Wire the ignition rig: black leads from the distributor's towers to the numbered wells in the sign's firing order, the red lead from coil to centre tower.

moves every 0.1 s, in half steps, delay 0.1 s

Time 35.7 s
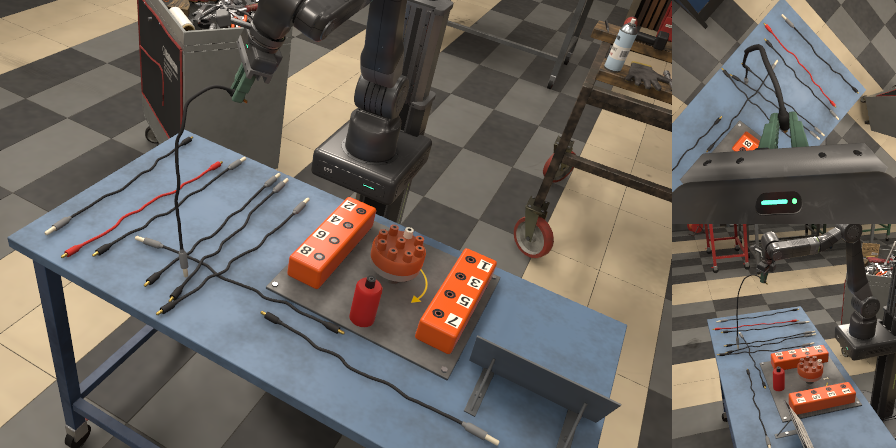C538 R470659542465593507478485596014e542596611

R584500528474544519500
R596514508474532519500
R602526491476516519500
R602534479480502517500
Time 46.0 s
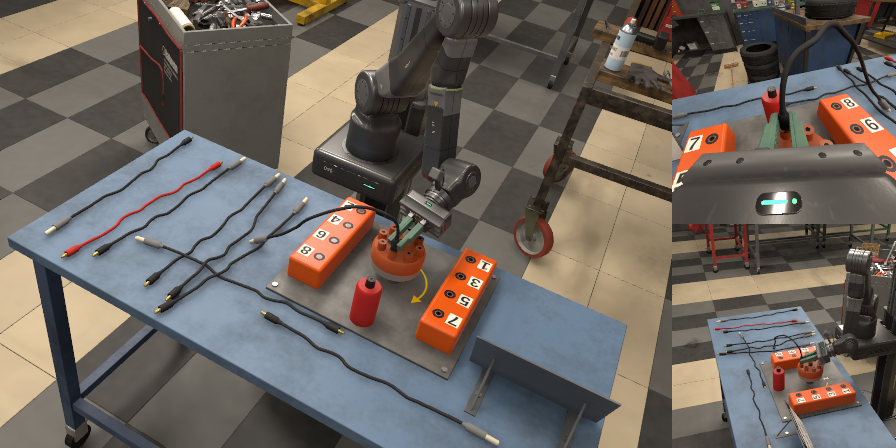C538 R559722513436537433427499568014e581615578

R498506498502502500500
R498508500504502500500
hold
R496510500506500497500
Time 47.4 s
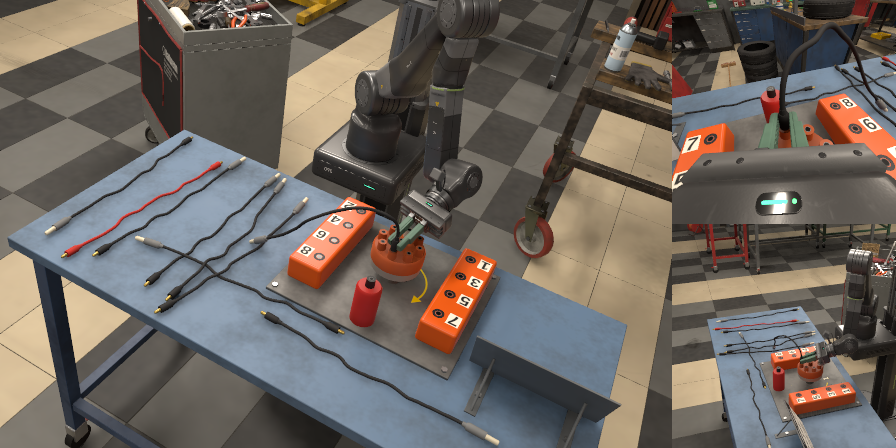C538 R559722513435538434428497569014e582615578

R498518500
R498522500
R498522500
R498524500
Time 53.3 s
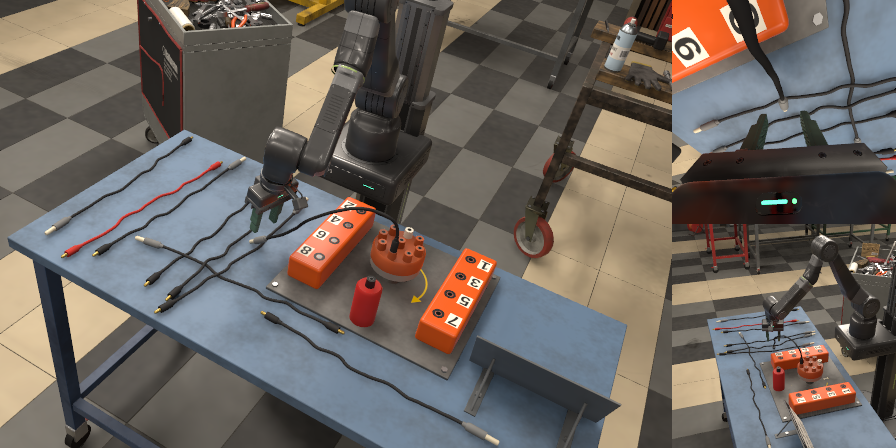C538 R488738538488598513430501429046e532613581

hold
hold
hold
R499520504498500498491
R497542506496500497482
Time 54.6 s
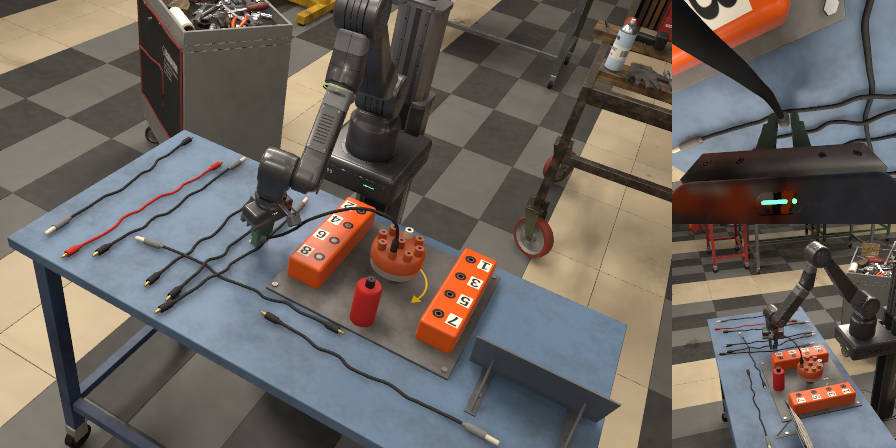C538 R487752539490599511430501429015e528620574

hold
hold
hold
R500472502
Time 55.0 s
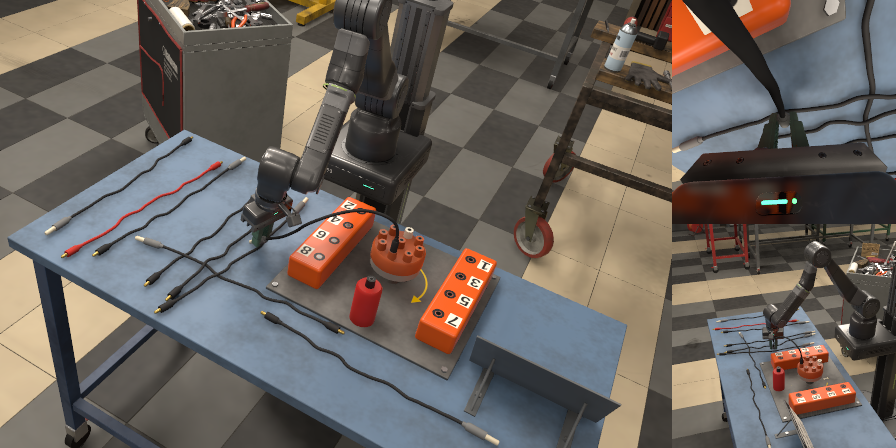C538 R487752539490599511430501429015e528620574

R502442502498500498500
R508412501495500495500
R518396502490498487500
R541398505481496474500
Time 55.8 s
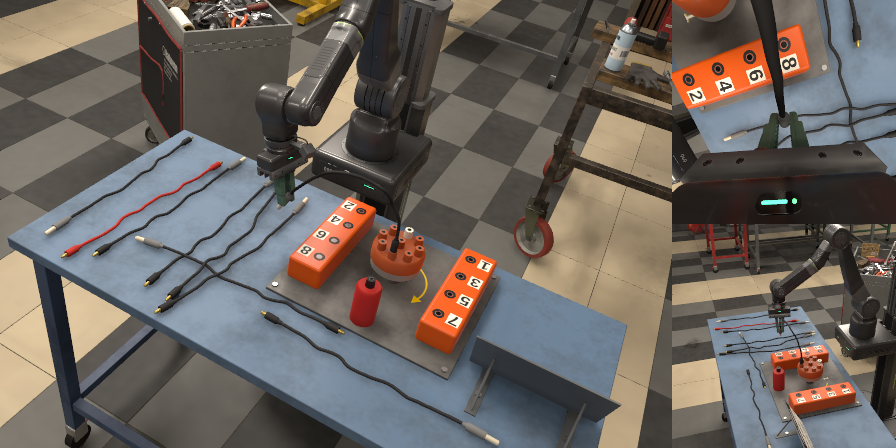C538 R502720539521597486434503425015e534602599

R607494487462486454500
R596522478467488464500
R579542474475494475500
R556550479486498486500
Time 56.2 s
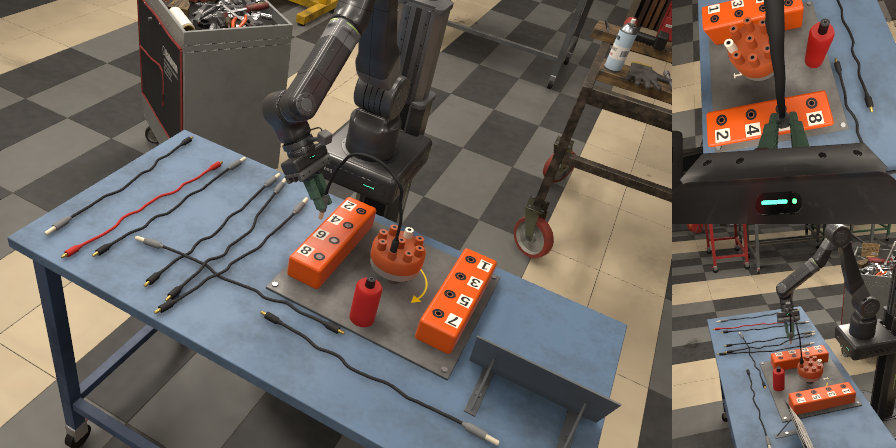C538 R523721535550579466443501418015e533601602

R535544488
R516528496
hold
hold
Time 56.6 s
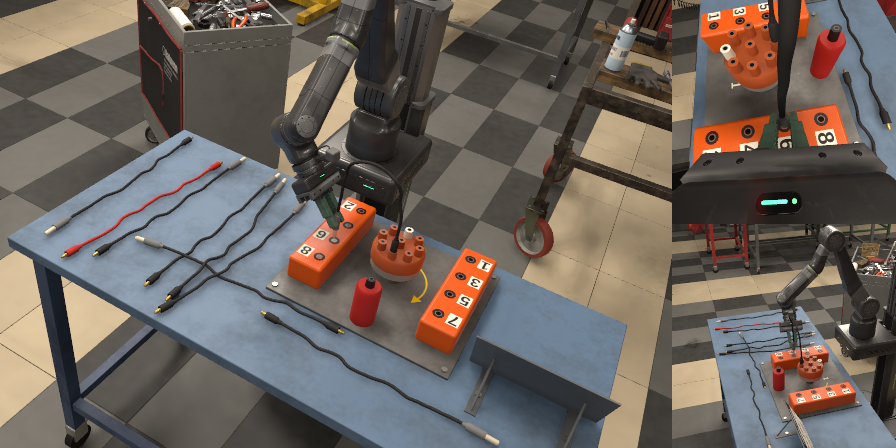C538 R530728532554576463443500418015e531605594

R502500502
hold
R502502502
R502506504498498498500
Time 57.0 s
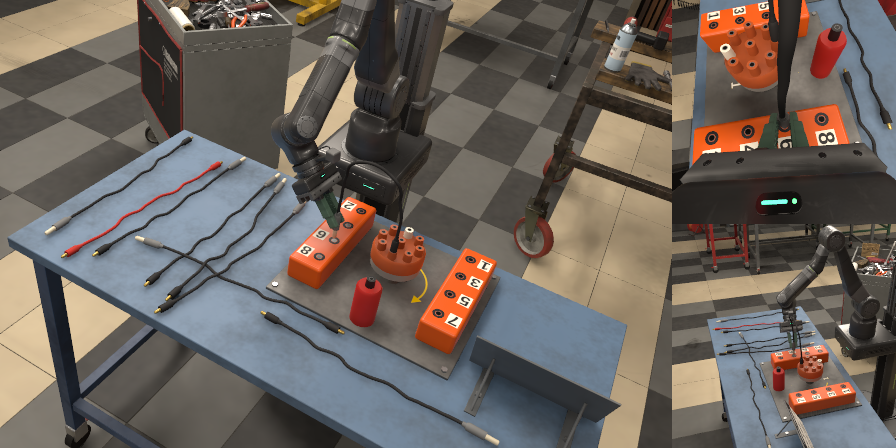C538 R530728532554576463443500418015e531605594

R502510504
R500512502
R502512502
R502514502
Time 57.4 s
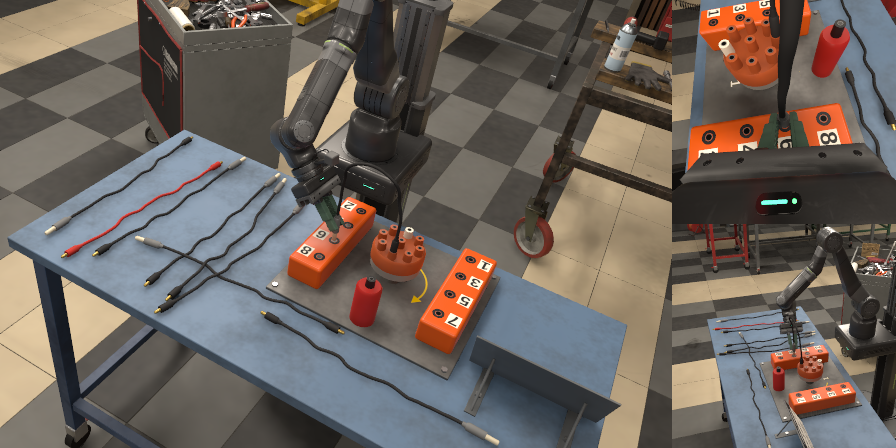C538 R530731533555575463444500417015e530606593

R502512502
hold
hold
R500500502
R500508502
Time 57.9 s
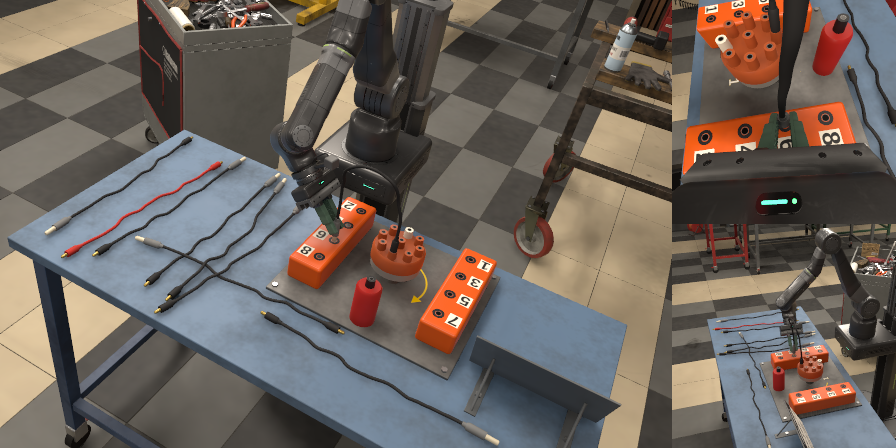C538 R530733533555575463444500417015e529607591

R500518502
R500524502
R500524500500502502500
R500524502
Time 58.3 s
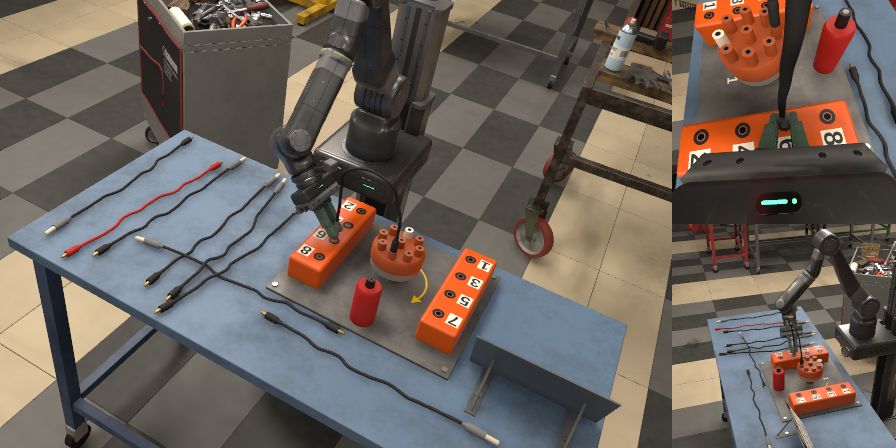C538 R530735533555574462444500417015e527609589

R500528500
R500530500
R500522500
R500522500
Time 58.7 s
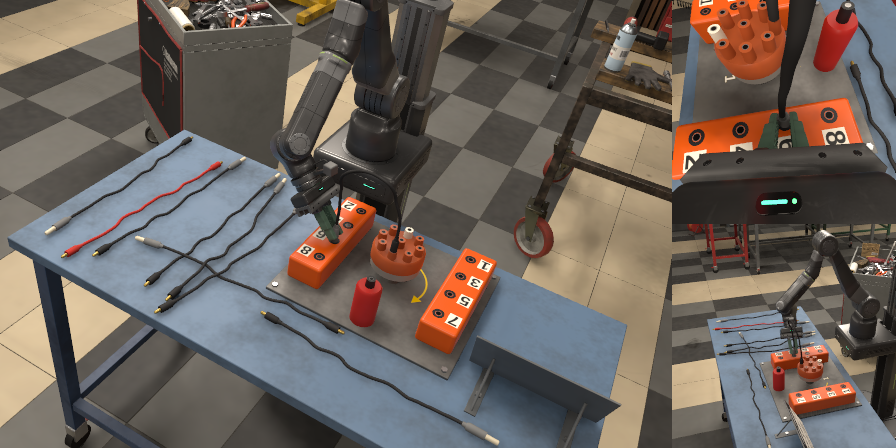C538 R530737533555575462443500418015e526610588

hold
hold
R498512502
R498504502502500502510
R498502502
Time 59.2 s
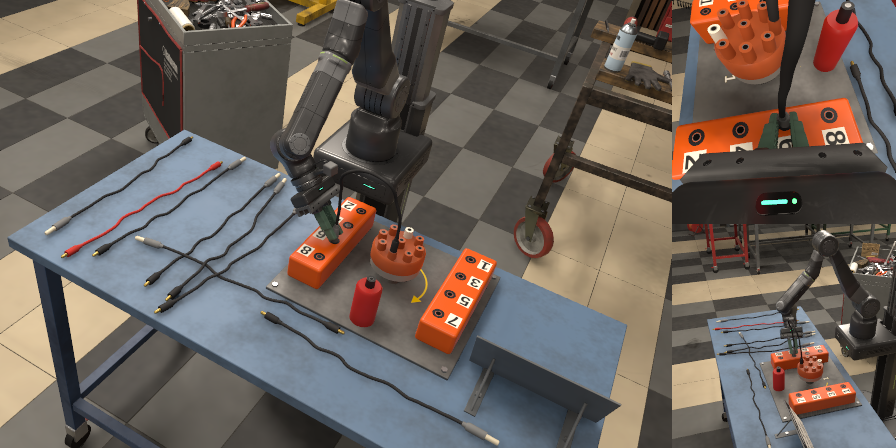C538 R530737533555575462443500418015e526610588

hold
hold
hold
hold
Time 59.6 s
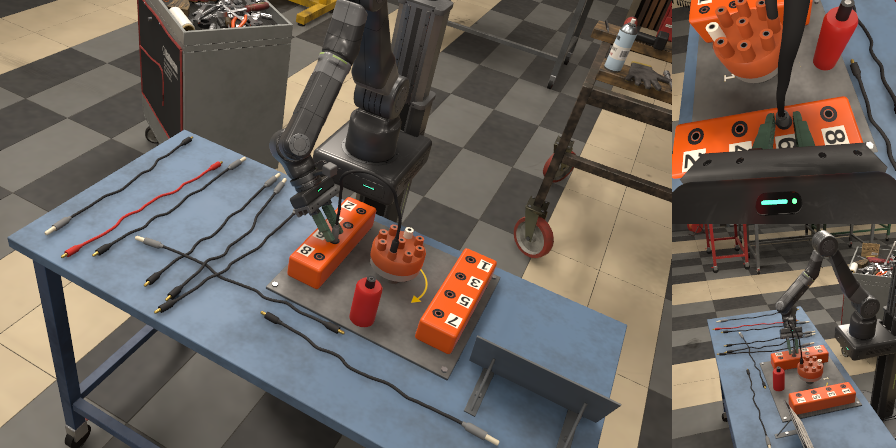C538 R530738533554575463443500418025e527610588

hold
R502500502
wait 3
R489480511
R474460519
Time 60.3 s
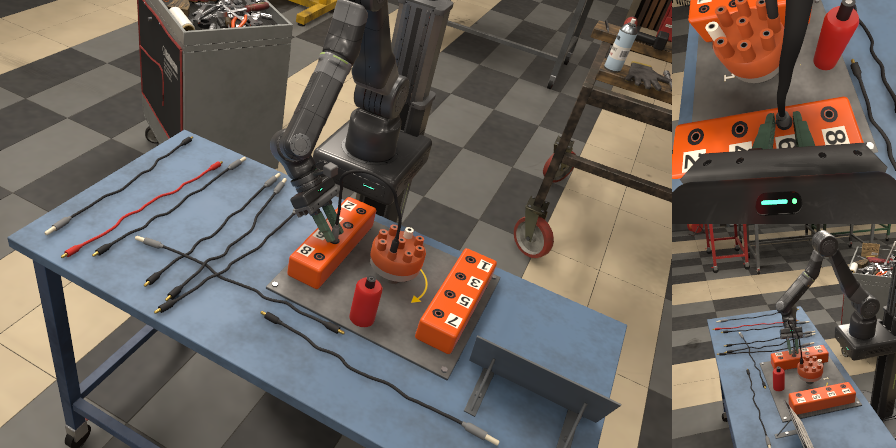C538 R530737533554575463443500418025e527610588

R459442527
R449434525500498504515
R440432501508492515500
R434438472515488526521
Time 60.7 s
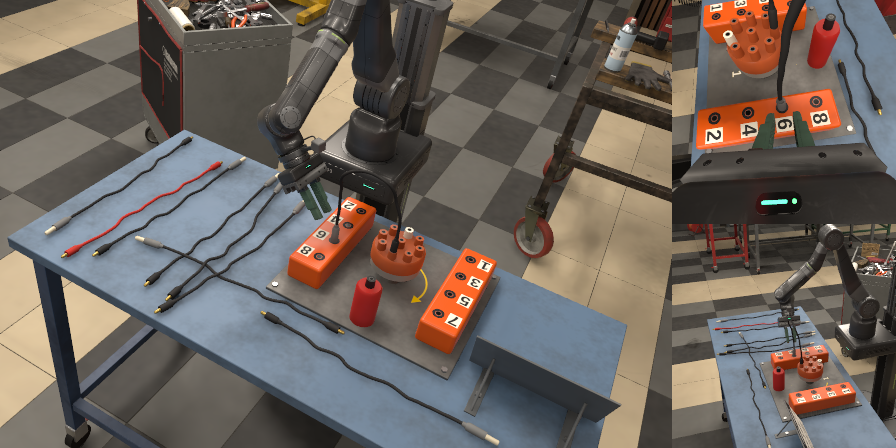C538 R520724538553577464444499417025e528604597

R439456443523488535500
R446472422527490541500
R456490407529494543500
R466504401532498544500
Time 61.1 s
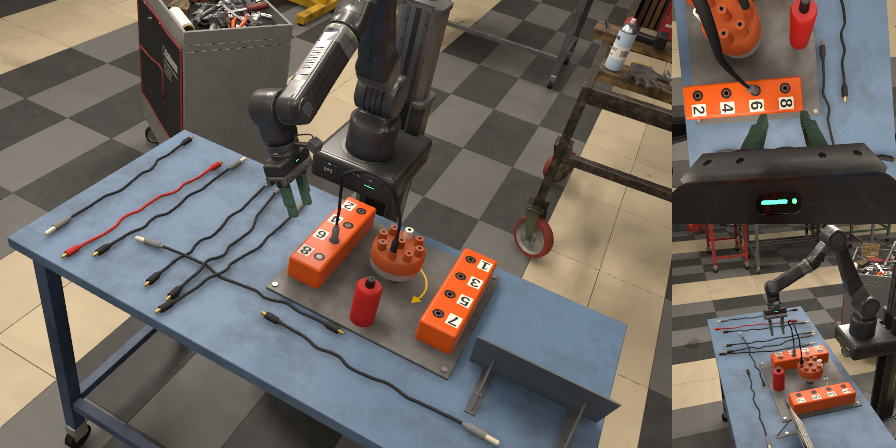C538 R506716524532593483452501412046e533604595

R472516401532500546500
R476526404530502549500
R479540412531502553500
R482550422531500555500
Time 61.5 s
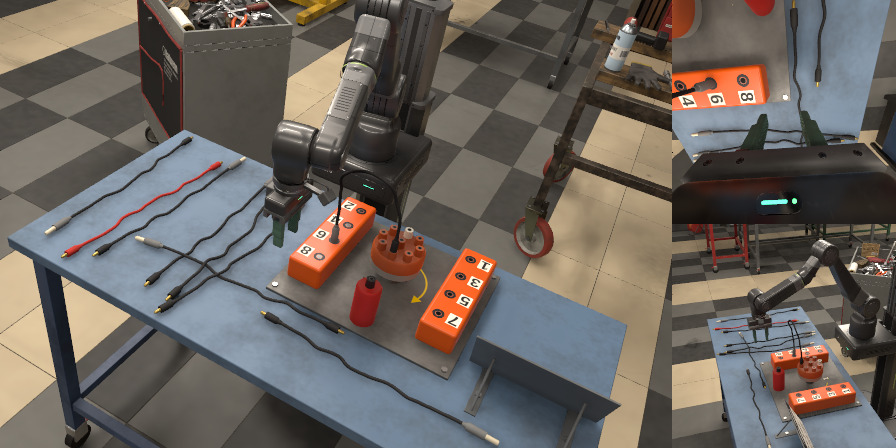C538 R500720503497600507450505413046e537616575

R485558431531500555500
R491564441529500555500
R496572452524500549500
R502574464517500540500
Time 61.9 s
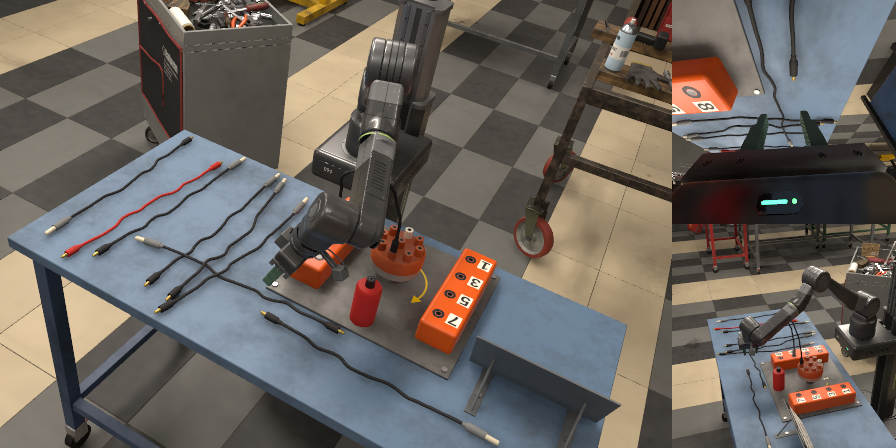C538 R497732488459587528448504415046e545638553

R503564479509500525500
R503550492503498512500
R500526500
R500508502500500502500
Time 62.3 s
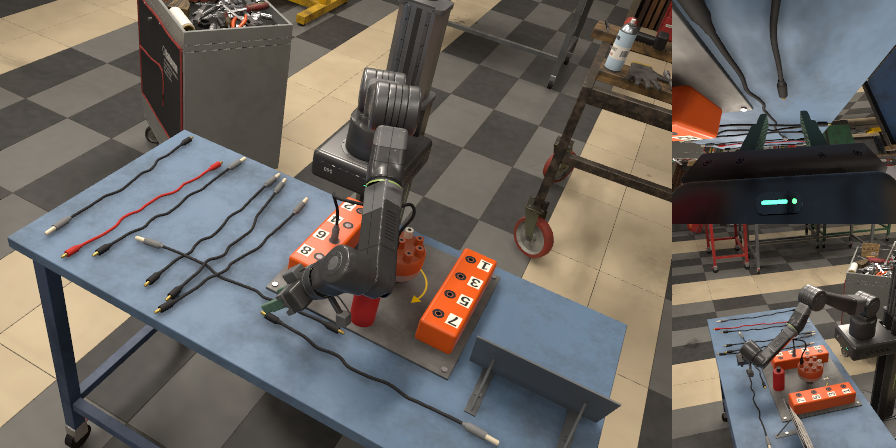C538 R498745484446577534448501415046e549656543

hold
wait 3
R499498504
R497498504
hold
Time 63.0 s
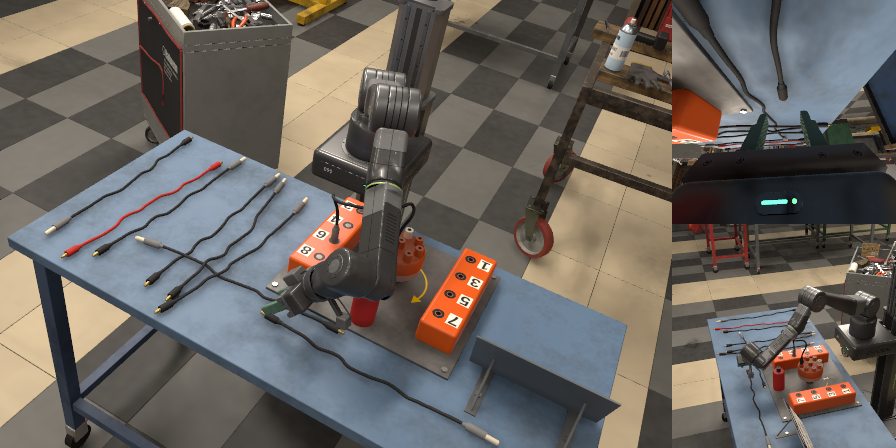C538 R498745484445576534448500415046e549657543

hold
hold
R498516502498498500491
R496534502498498500482
R496540502500498500500
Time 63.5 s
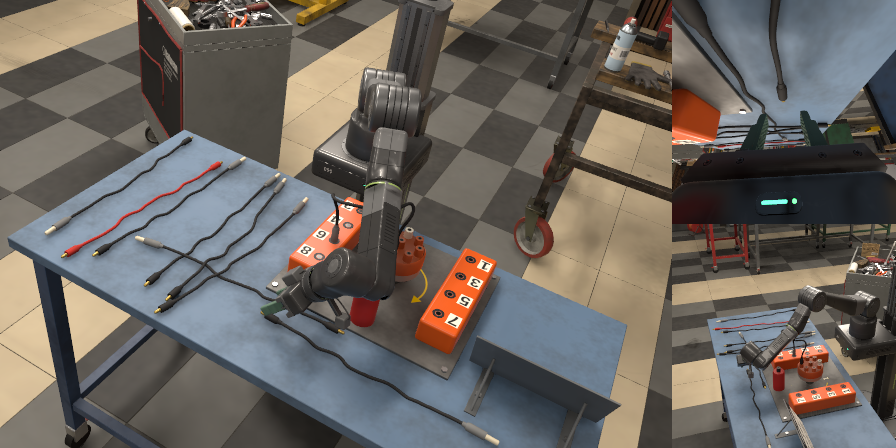C538 R497746484445577533448500414046e549658542

R498536502
R500528502
R500520502
R500510502
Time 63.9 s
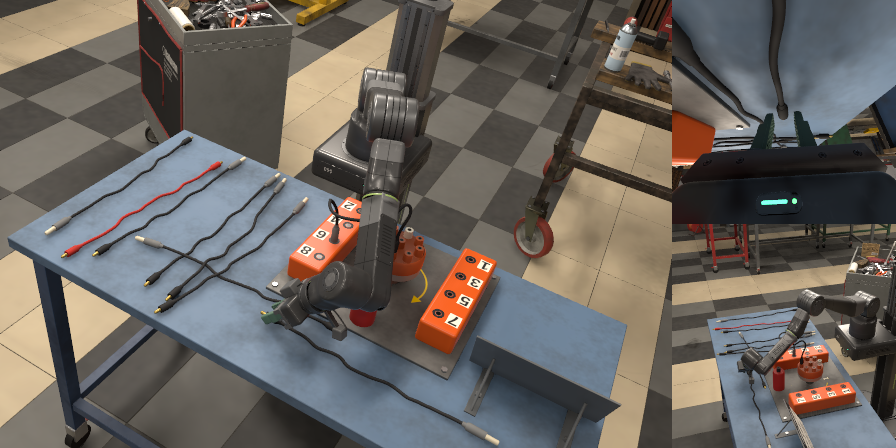C538 R497755484445576533449500414028e549662541

R498502502500498498472
hold
hold
R500498502
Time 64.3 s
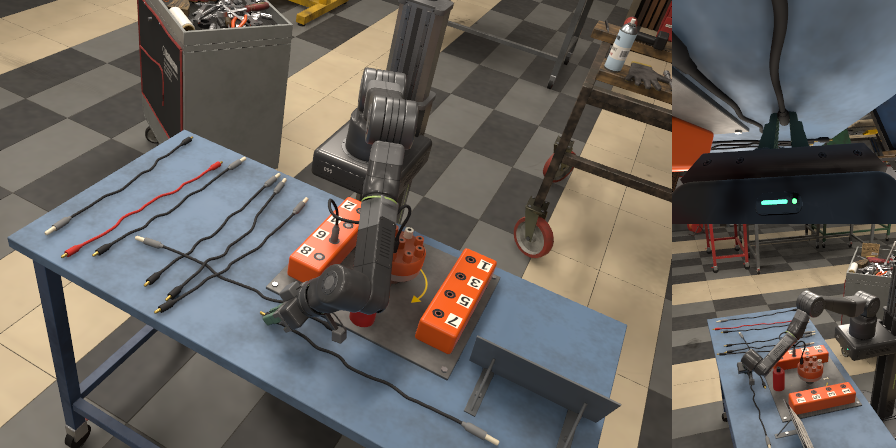C538 R497756484445577533450501414014e548663540

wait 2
R491474507
R479448513
R457430526
R436424536
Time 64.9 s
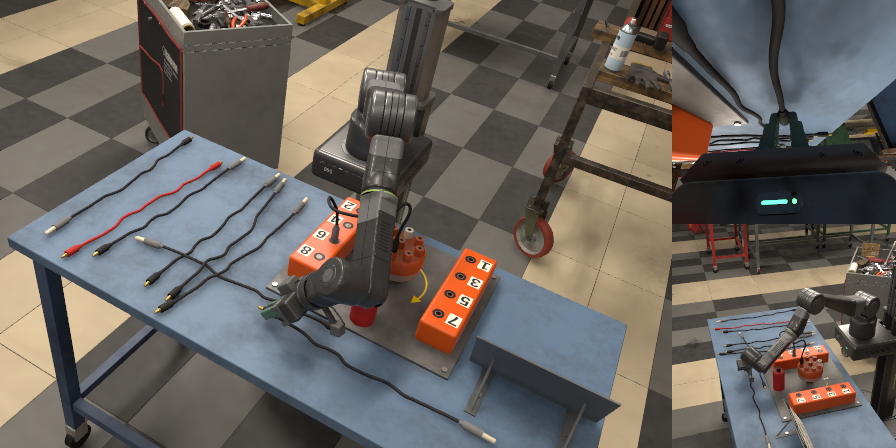C538 R495751485445577532450500414014e547659542

R425418542
R424414540
R426410539
R429410543498504502500
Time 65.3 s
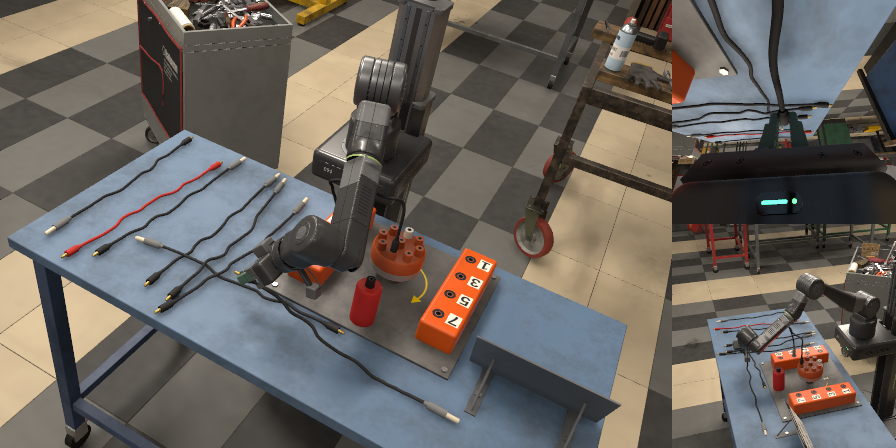C538 R479733492445577532450500413014e539645550

R433410549492514503500
R442410554484524502500
R453412558476538503500
R465416561472550505500
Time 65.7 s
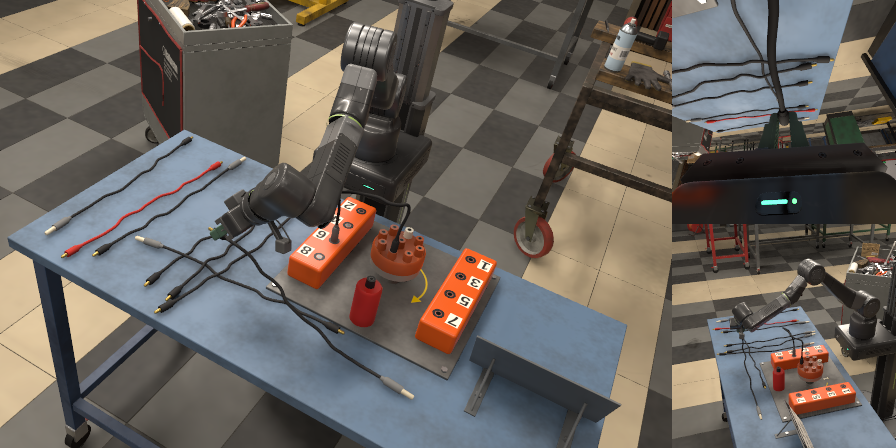C538 R465714502447579533442494419014e532633560

R477424557468556506500
R485432556468560506500
R493436555468562506500
R496440551468562506500
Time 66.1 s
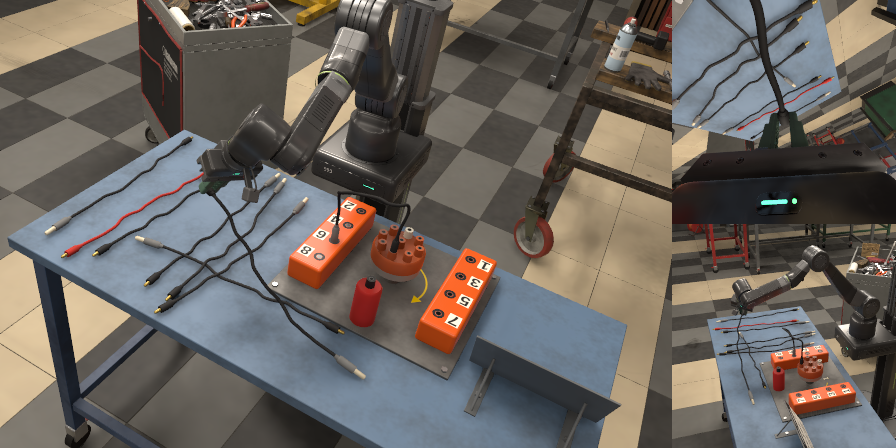C538 R459697515458584533415476453014e528622571

R502444550470564506500
R506446548470564504500
R508446547472566503500
R512446547474566503500
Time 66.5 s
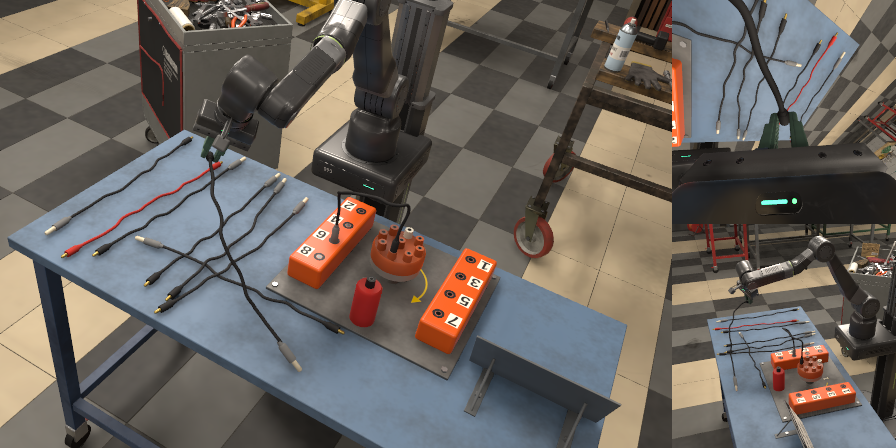C538 R458685526470591530406467504014e528613582

R514448545474566503500
R516446544476566501500
R518446546476566501500
R522446546476568501500
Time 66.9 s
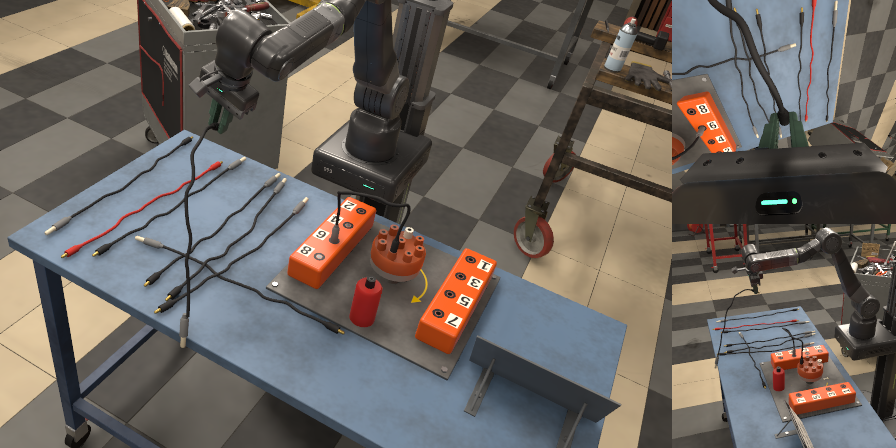C538 R461673535482595524422472555014e529606593

R526446543476568501500
R531450540476566501500
R537456540478566503500
R547462539481566506500
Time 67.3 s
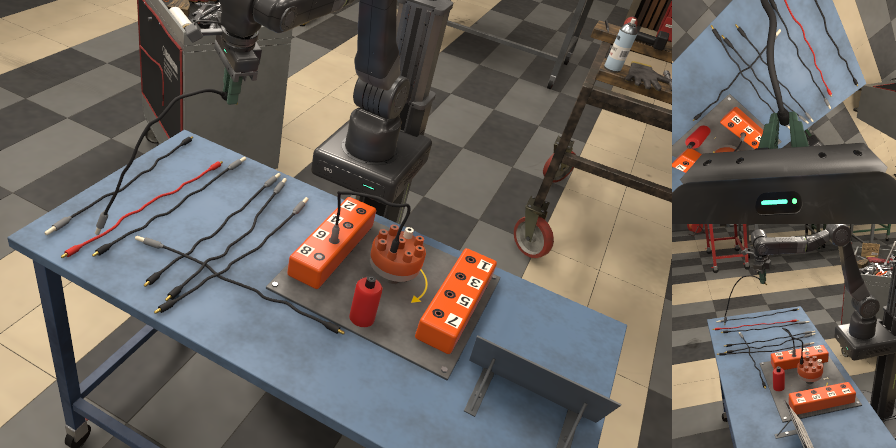C538 R466662545491599512460485591014e534599606

R566472528479562509500
R585484518479556511500
R600496508478546515500
R607508501478534517500
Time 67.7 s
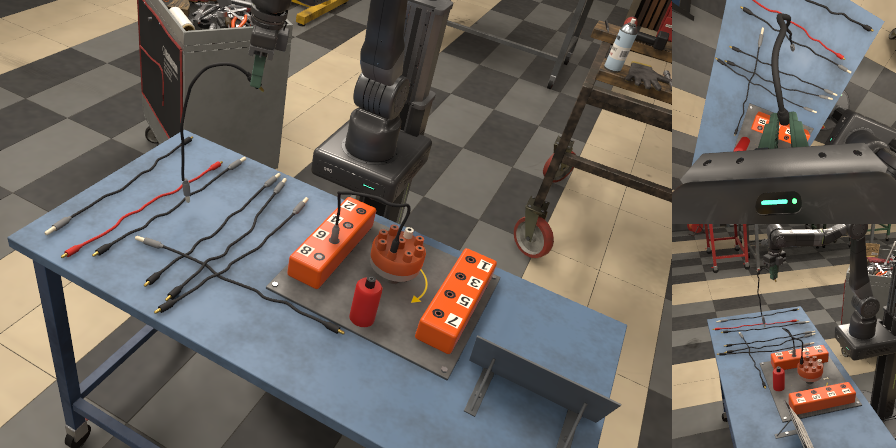C538 R480656551489599501507500600014e545593622

R611520498478522515500
R608528497479514513500
R606536493485504512500
R605544489492494513500
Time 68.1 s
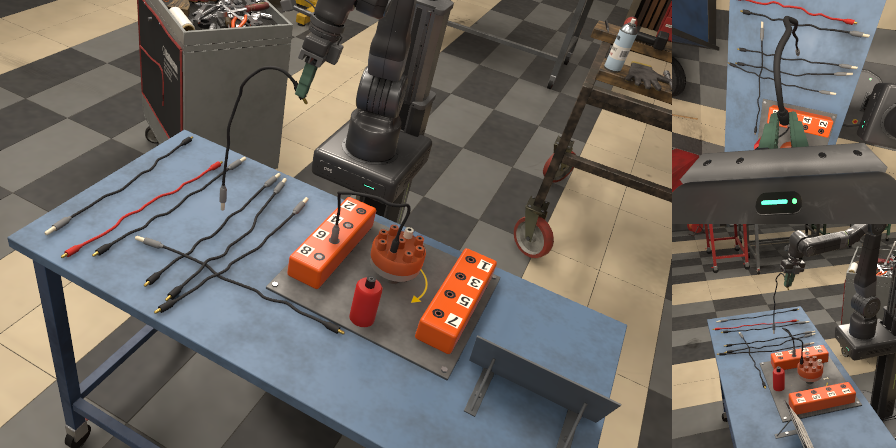C538 R504660551476596488525518595014e556590640

R603548487496488515500
R603548487498482516500
R603548487502476518500
R603548489504472520500
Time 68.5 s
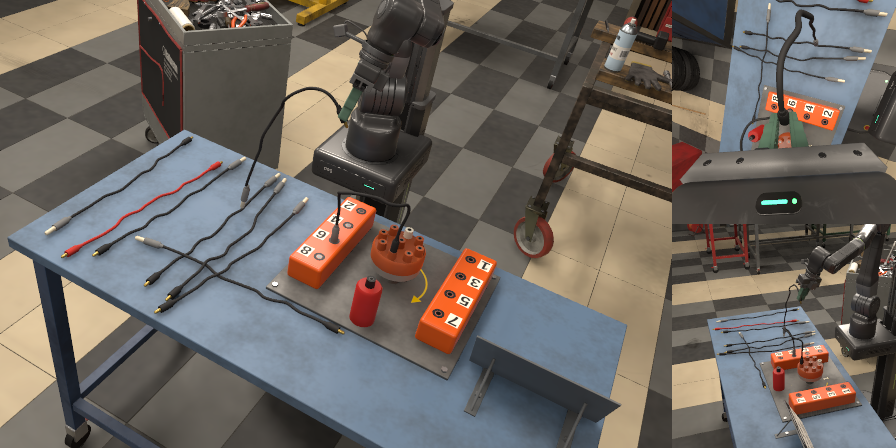C538 R527671548466592481514525596014e556590647

R602548491503470522500
R602546491503466522500
R604546491503464524500
R604546491501462526500
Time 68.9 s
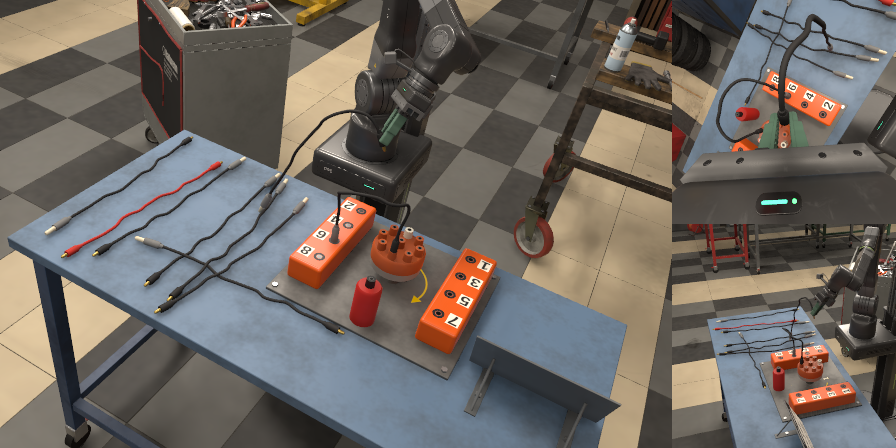C538 R550681547456586474488523597014e557590642

R601550489499458528500
R599554482497458529500
R589562469500460530500
R575570454502462530500
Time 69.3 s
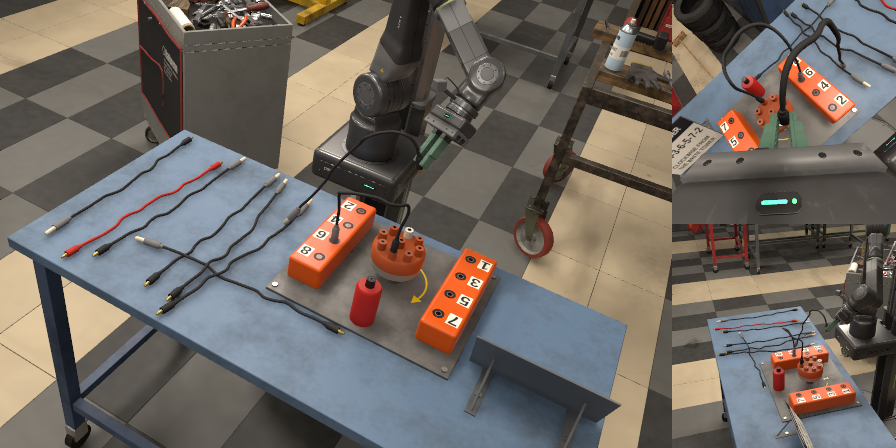C538 R572692544449576459456518588014e567591630

R553578441503464528500
R530582434503470524500
R489570429502480516500
R454552425503490508500
